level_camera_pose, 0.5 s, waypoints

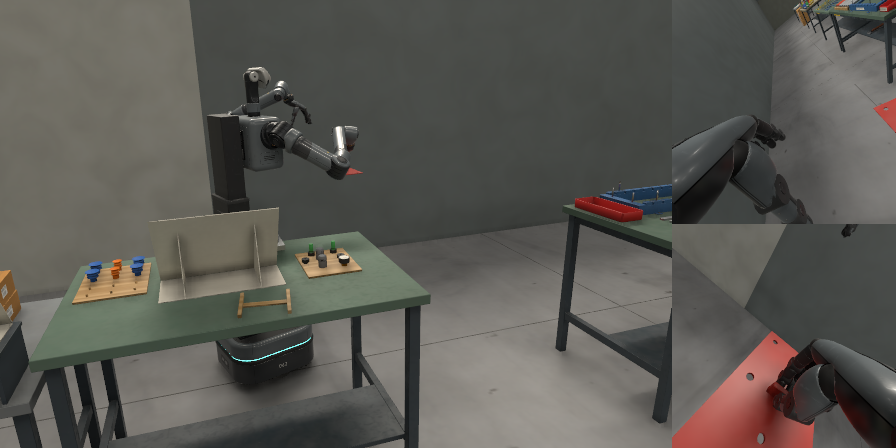R 18 488 2641, 1 100 1, -32 0 95, 2, tips 17 37 123, 24 56 124, 6 56 124, -14 43 56. L -214 265 2920, 0 100 0, -83 0 -56, 96, tips 17 13 122, 29 -106 123, 6 -107 125, -18 -107 121. Base. Camera 692, -1 29 96, 100 4 0
R505622910501600501468500595002t500500500i500500500m500500500r500500500 L447566980500600500417500444096t500500500i500500500m500500500r500500500 B500500500

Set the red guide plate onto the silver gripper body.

R505622910501600500469500595000t503522490i499487495m500490495 B441498534
